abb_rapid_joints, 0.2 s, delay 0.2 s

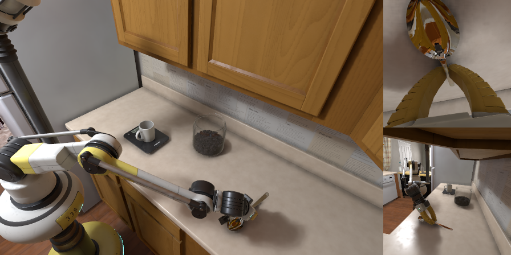R joints -4 73 113 30 68 -57, 893 173 14, 34 48 -81, -81 58 0, 5. Torso joints 170. Camera 758 -355 859, -18 75 -64, 97 25 2
MoveAbsJ [-3.5,73.2,113.5,29.6,68.2,-56.8], vmax, fine, tool0;
g_MoveTo 4.7;
Set_torso [169.6];

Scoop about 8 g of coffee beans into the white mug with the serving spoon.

MoveAbsJ [-5.9,65.4,122.2,22.5,61.5,-40.8], vmax, fine, tool0;
g_MoveTo 0.0;
